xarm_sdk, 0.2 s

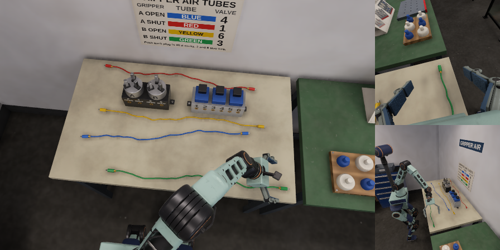R 388 -462 100, 1 -65 -76, -100 -2 0, 138. Base. Camera 141 -130 1186, 38 3 -92, 11 -99 1
arm.set_servo_cartesian([388.1, -462.1, 99.9, 179.9, -40.2, -88.6])
arm.set_gripper_position(850)
base.move(0.0, 0.0, 0.0)

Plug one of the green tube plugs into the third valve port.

arm.set_servo_cartesian([387.9, -463.6, 97.3, 179.8, -40.2, -88.6])
base.move(-0.2, 0.0, 0.0)
